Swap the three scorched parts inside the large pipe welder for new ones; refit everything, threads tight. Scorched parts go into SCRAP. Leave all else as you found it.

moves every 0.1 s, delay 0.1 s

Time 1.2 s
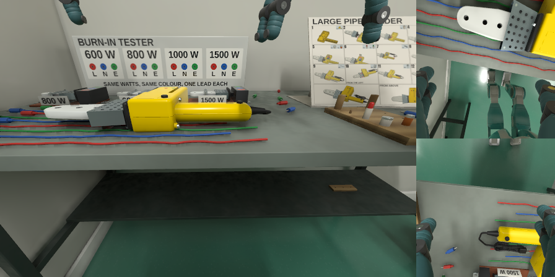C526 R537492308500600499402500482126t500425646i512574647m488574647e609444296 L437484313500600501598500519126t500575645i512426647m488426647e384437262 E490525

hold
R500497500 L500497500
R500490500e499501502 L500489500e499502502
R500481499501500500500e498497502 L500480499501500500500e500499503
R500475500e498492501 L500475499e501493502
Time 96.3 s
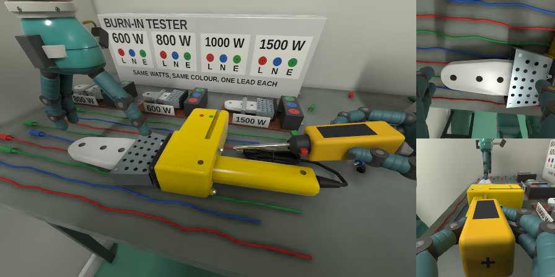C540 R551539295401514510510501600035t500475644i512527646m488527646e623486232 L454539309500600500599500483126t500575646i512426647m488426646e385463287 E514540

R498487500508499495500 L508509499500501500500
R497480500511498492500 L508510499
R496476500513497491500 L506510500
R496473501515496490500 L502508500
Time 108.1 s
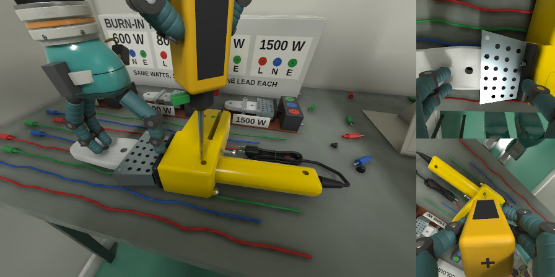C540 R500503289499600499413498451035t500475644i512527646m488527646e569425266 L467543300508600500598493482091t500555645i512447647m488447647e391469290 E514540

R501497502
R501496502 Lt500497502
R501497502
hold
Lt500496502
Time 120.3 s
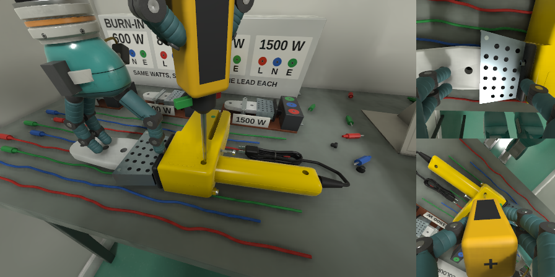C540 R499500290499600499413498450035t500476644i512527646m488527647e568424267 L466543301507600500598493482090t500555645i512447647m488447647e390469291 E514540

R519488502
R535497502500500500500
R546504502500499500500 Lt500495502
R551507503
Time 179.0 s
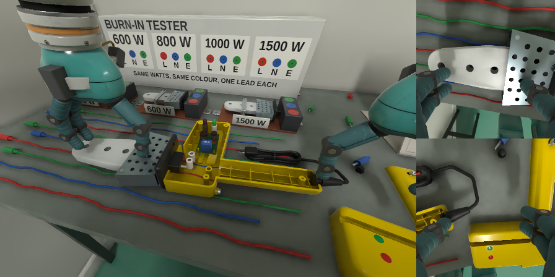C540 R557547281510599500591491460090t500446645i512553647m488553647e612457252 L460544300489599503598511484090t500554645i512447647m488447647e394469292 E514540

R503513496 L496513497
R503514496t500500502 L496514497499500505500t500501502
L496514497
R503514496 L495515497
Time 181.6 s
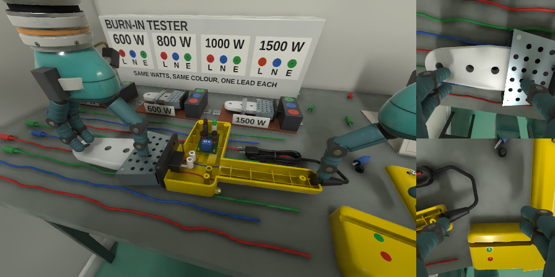C540 R558548281507600503591495459091t500445645i512553647m488553647e614457250 L460545301494600503599506485091t500555645i512447647m488447647e392469290 E514540

R503518496t500504502
Rt500505502
hold
Lt500499501
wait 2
R503519495494502492500t500505502
R503519494494504492500
R503519494494505492500 Lt500498502
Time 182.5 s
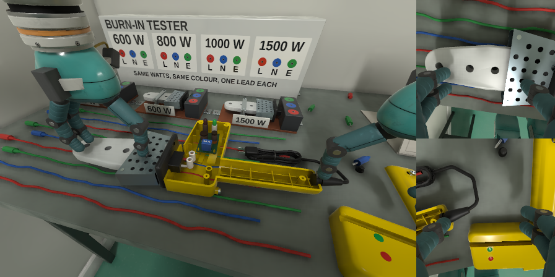C540 R557548280507600503590495457091t500445645i512553647m488553647e614457250 L460545301494600503599507485091t500555645i512447647m488447647e392469290 E514540

R503519494494505493500t500506502
R503518494493505493500
R503518495493504492500
R503518495494503492500
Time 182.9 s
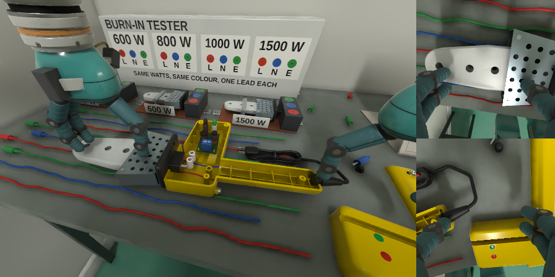C540 R557548280506600502587495451091t500445645i512553647m488553647e614458250 L460545301494600503599506485090t500554645i512447647m488447647e392469290 E514540

Lt500498502
hold
hold
R503516497 L497516496
R502513498t500506502 L497514497
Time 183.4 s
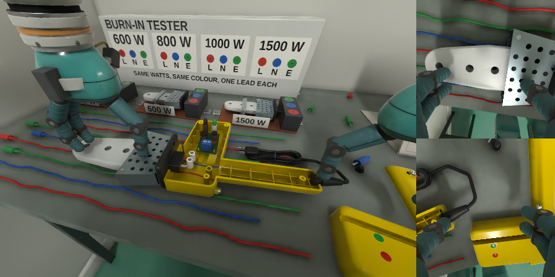C540 R557548279507600502586495450091t500446645i512553647m488553647e614458250 L460544301494600503599507485090t500554646i512447647m488447647e392469291 E514540

R502510499 L498511498t500498502
R502508499 L499508498
R501506500t500505501 L499506499
R501504501 L500504499
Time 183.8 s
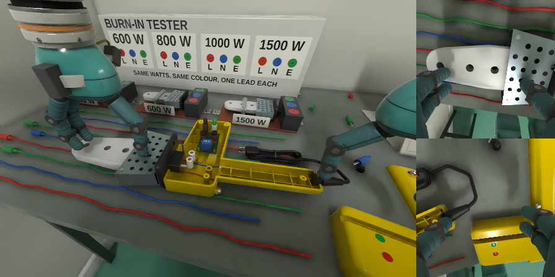C540 R555547281509600500586492450089t500447646i512553647m488553647e611457253 L458543302491600503598509485090t500554647i512447647m488447647e392468293 E514540

R501502501 L501502500
R500500501 L501500500
R499499501t500501500 L501499500t500499500
R498497501t500496499 L501499500t500501499
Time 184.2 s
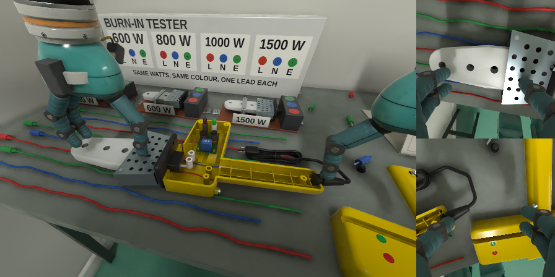C540 R555545281512599498586488450085t500451647i512553647m488553647e609456255 L459542302487599503598513484089t500553647i512447647m488447647e394468294 E514540

R497495502498499498500e493493505 L501501500t500501498
R495492505498497497500t500496499 L501501500
R488495511497492495500 Lt500501499
R482500517496488492500
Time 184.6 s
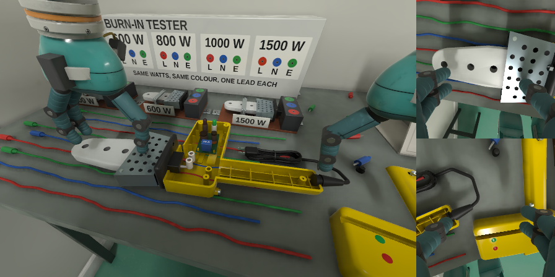C540 R555542282516599497587484453089t500447646i512553647m488553647e605453257 L461541301486599503598514484089t500553646i512447647m488447647e397468293 E514540

R478502520496487491500
R477502521495487491500
R479503520495488491500
R482504517496489492500
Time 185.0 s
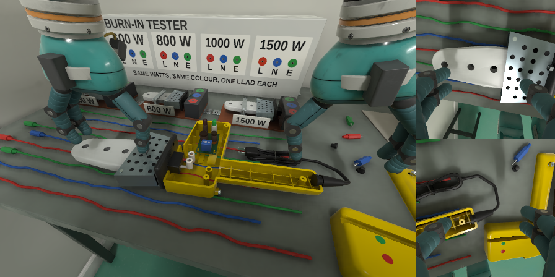C540 R545541292532595494591468475090t500446646i512553647m488553647e588455268 L461542300486599503598514484090t500554646i512447647m488447647e397468293 E514540

R488508511497493495500
R494514505
R498518501
R499519500500499500500
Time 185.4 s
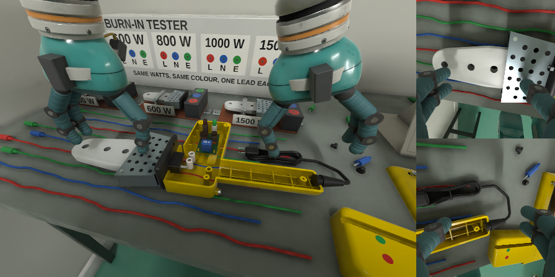C540 R541546295537593494591463482090t500446646i512553647m488553647e581458271 L461542300486599503598514484090t500554646i512447647m488447647e397468293 E514540

R499518500
R499517500
R500512501
R500507503
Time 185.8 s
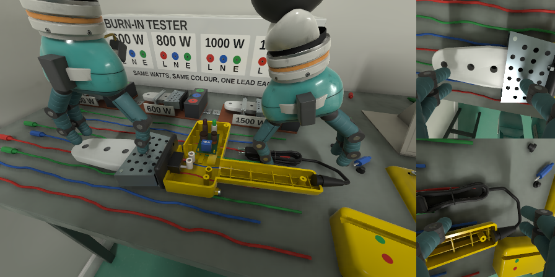C540 R541552296537593494591463482090t500446646i512553647m488553647e579463272 L461542300486599502598514484090t500554646i512447647m488447647e397468293 E514540

R501503504
R501502503
hold
R500502501
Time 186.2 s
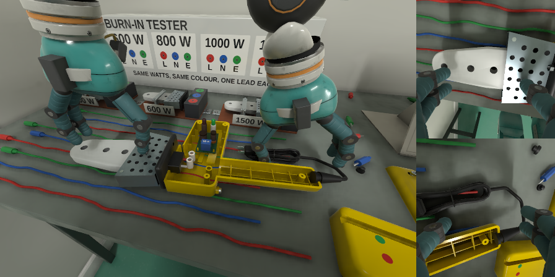C540 R541552297537593494591463483090t500446646i512553647m488553647e579463272 L461542300486599502598514484090t500554646i512447647m488447647e397468293 E514540

hold
hold
R500501500
hold
hold
L500502500
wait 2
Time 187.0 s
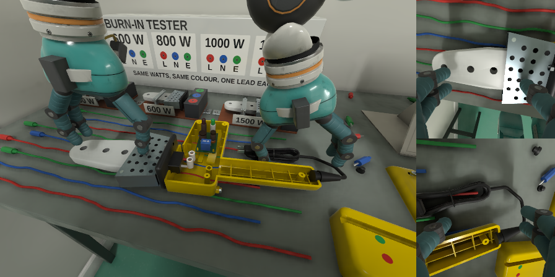C540 R541553297537593494591463483090t500446646i512553647m488553647e579463272 L461542300486599502598514484090t500554646i512447647m488447647e397468293 E514540

Rt500500499
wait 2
R500501502
R500501503
R500500503
